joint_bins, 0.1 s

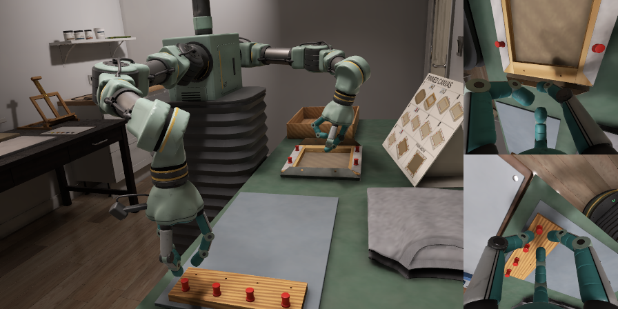R joints 43 89 -56 57 -111 94 24, 290 -757 78, 0 1 -100, -8 100 1, 26, tips 0 -21 147, 18 11 146, -18 10 146. L joints 86 -11 -95 57 -114 115 62, 453 -116 96, -31 6 -95, 81 55 -23, 9, tips 0 0 146, 17 -9 108, -16 -9 109. Torso joints 375. Base. Camera 604 -1254 441, -36 88 -29, 93 36 -8

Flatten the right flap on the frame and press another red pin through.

128 128 128 128 128 128 128 47 128 128 128 128 128 128 128 128 128 128 128 128 128 128 128 128 18 128 128 128 128 128 128 128 128 128 128 128 128 128
